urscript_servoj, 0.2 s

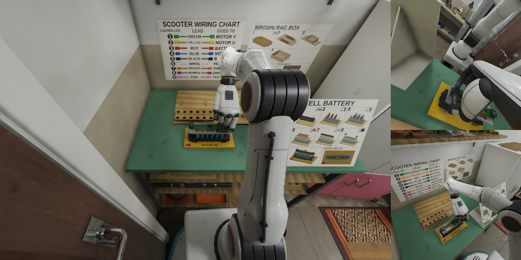R joints 2 27 83 -50 139 132, 513 -29 94, -3 0 -100, -99 12 3, 9, tips 24 46 154, 25 88 157, 9 64 89, -15 61 80, -31 60 72. Torso joints 371. Base. Camera 20 152 635, 66 -3 -75, -5 -100 0
servoj([0.0418, 0.4766, 1.4511, -0.8720, 2.4183, 2.2952])
rq_move(238)
set_thumb([0.024, 0.046, 0.154])
set_index([0.025, 0.088, 0.157])
set_middle([0.009, 0.064, 0.089])
set_ring([-0.015, 0.061, 0.080])
set_little([-0.031, 0.060, 0.072])
set_torso([0.371])
set_base([0.000, 0.000, 0.0000])

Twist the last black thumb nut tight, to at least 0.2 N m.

servoj([0.0429, 0.4767, 1.4483, -0.8723, 2.4192, 2.2883])
rq_move(234)
set_thumb([0.024, 0.043, 0.154])
set_index([0.025, 0.089, 0.156])
set_ring([-0.015, 0.061, 0.079])
set_little([-0.030, 0.059, 0.072])
